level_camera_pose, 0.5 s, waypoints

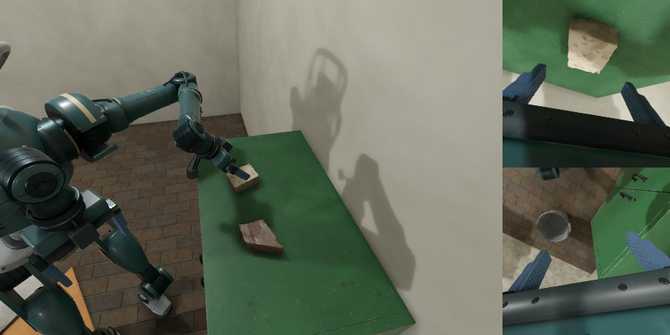R -293 443 236, 0 100 0, 55 0 83, 110. L -50 531 577, 49 80 35, -56 -2 83, 110. Camera 624, 0 68 73, 100 0 0
R427611309500600500555500583110 L488633394549580535444498583110

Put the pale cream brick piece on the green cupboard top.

L481617390528594521444498583110
